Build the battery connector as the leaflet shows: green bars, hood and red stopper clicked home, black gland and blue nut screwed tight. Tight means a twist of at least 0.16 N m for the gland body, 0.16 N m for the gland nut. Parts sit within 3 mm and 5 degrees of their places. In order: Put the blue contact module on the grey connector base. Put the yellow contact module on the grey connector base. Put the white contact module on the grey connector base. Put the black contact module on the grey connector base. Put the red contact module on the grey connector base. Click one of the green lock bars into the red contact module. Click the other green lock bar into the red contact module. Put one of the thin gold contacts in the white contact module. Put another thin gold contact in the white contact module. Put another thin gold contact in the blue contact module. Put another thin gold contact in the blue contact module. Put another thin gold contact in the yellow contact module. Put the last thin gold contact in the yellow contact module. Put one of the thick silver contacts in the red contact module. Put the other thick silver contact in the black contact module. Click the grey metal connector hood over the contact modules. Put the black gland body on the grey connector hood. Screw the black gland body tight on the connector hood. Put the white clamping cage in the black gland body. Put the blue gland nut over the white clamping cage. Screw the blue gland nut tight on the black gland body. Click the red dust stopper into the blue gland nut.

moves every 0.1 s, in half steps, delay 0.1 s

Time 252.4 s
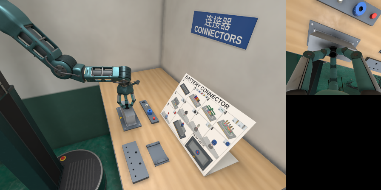C535 R473636418500600499518499402019t500482653i515509653m485508653e412566399

R501502502502520499500t500523487i472481479m527484480
R499504503502542499500t501524487i472481479m528484480
R499504503502554499500i472481479m529483479
R495504504503556501500i474482480m531482478
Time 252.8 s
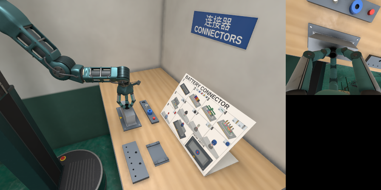C535 R474636418500600499504499400019t500482652i514508653m484509653e409567398

R495504504503552501500i472484479
R496504506502546499500
R496504506502530499500
hold
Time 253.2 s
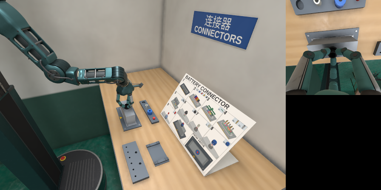C535 R474636417500600499470499405018t500482653i513508652m484509653e403571399

R499504503502506499500
hold
R501500502500500500500
hold
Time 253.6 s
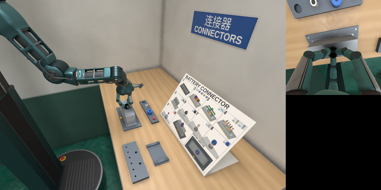C535 R473636418500600499465499406018t500483652i514508653m484509653e402571399

hold
hold
R500500500500500500500
hold
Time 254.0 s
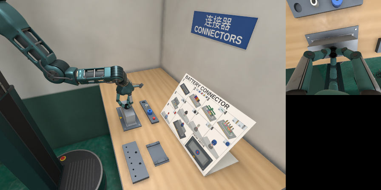C535 R473636418500600499466499406018t500483652i514508653m484509653e402571399

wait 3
Rt500513494i483490490m518490490
Rt500501499i498499499m502499499
Rt500499500i501500500m499500500
Rt500499500i502501500m498501500
Rt500498500i502501500m498501500
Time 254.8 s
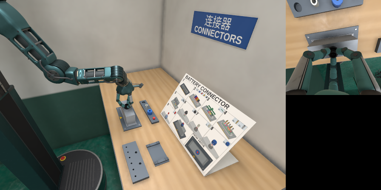C535 R473635418500600499467499406021t500481653i516509653m483510653e402571399

Rt500498500i502501500m498501500
Rt500494500i506503500m495503500
Rm496502500
Rt500497499m497501499
hold
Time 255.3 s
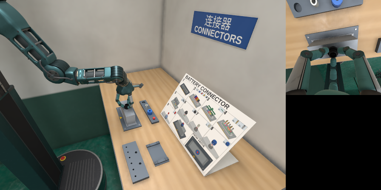C535 R473636418500600499466499406032t500476653i520512653m479512653e402571399

R500494500502502499500
R499482503504506498500
R499464503t500500501i499500500
R498446501500502500500
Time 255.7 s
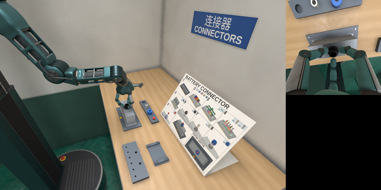C535 R473634418500600500465500406034t500475652i522513653m478513652e401571399

R498448501
R500470500
R500492500
hold
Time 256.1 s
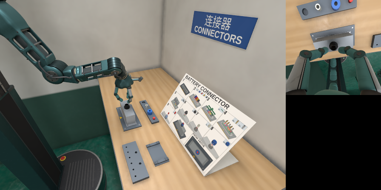C535 R473625418500600500464500407033t500475653i521512653m478513652e401572399

hold
B503500502
B515500508
B531500516
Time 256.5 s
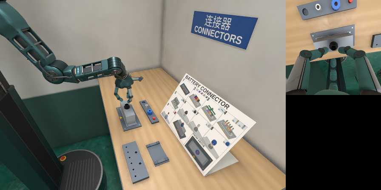C535 R474625418500600500464500407033t500475653i521512653m478513652e401572399

B545501524
B552501528
R512506506 B552501528
B545501523
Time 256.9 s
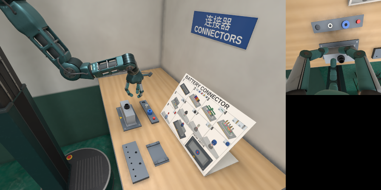C535 R490625432500600500470500404033t500475653i521512653m478513652e416572406

B530501516
hold
hold
R490494494
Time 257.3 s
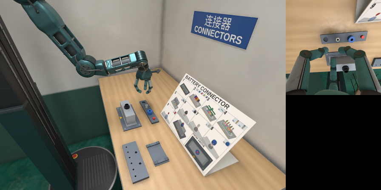C535 R500625441500600500474499403033t500475653i521512653m478513652e429572413

hold
hold
hold
hold
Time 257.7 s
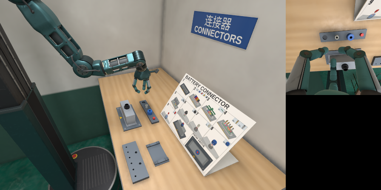C535 R498625440500600500474500403033t500475653i521512653m478513652e428572413

hold
hold
hold
R502504499500502500500t500502500i498499500
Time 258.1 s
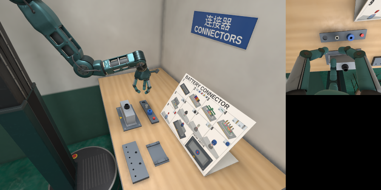C535 R498625440500600500474500403033t500475653i521512653m478513652e428572413

R514522496500510500500t500503499i496498499m503498499
R522544490500518500500t500510496i487493494m512493495
R524572486500522500500t500502499i497498499m502499499
R523588487500520500500t500508497i490494495m509495496
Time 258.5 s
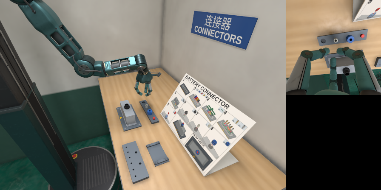C535 R501631438500600500466500406019t500481651i514508650m484509650e429571413

R514578491500514500500t500496502i506503503m496502503
R507552497
R502530499
R500514500
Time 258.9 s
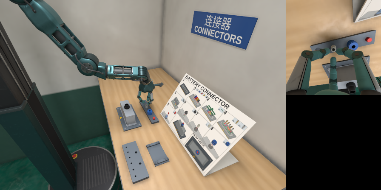C535 R504645437499600500458500409024t500479652i517510652m483510652e433569413

hold
hold
hold
hold
hold
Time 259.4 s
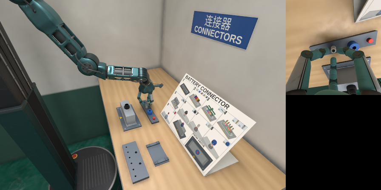C535 R504646437500600500458500409027t500478652i519511653m482511653e434569413

R502504499500502500500
R502508499
R502510499
R500510500
R500516500
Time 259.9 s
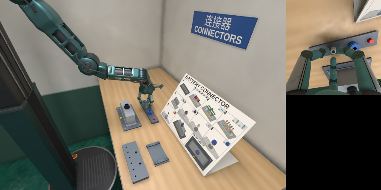C535 R504648437500600500457500410027t500478652i519511653m482511653e435569413

R500522500
R500518500
R500510500
hold
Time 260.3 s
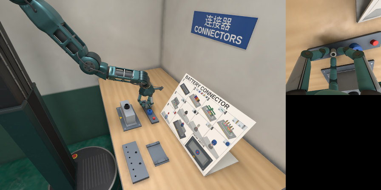C535 R504651437500600500457500410027t500478652i519511653m481511653e436568413

hold
R500500500
hold
Rt500503500i497498500m503498500
Rt500505500i495497500m505497500
Rt500505500
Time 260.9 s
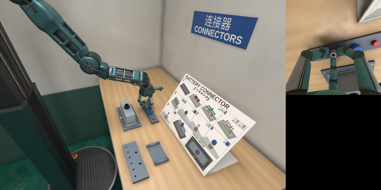C535 R504652437500600500457500410026t500479652i518511653m482511653e437567413

Rt500505500i495497500m505497500
Rt500505500i495497500m505497500
Rt500503500i495497500m503499500
Rt500503498i496497497m504497497
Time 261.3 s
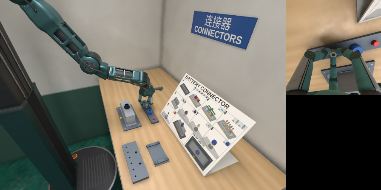C535 R504652437500600500457500410015t500484653i513508653m487508653e437567413

Rt500506496i492495494m509495494
R500498500t500507496i490494493m511494493
R500484500
R498470501m509495495
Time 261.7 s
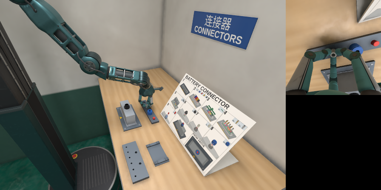C535 R504652437500600500457500410013t500485652i513507652m488507652e437567413

R495454498
R487444491
R467434478500502500500
R446432466500504500500
